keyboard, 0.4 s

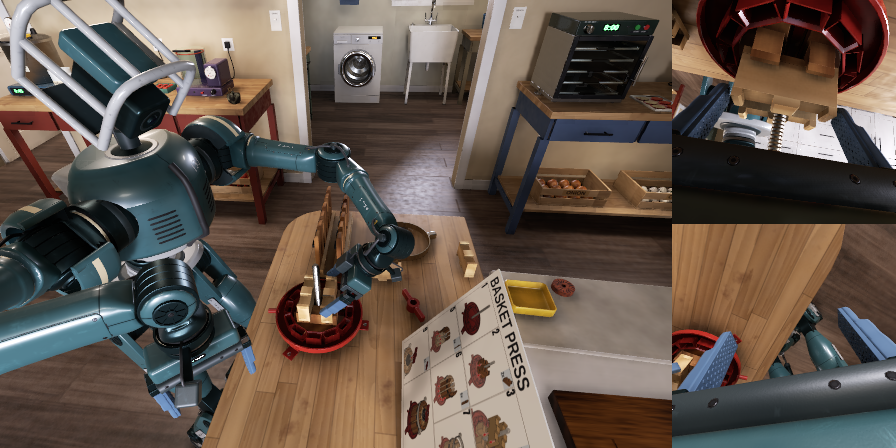R -196 500 261, 1 100 0, -83 1 -55, 106. L -28 597 527, -64 76 7, -11 0 -99, 106. Base. Camera 1504, -1 61 80, 100 2 0

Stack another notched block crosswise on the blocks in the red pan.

L> d21 r24 w11 q4
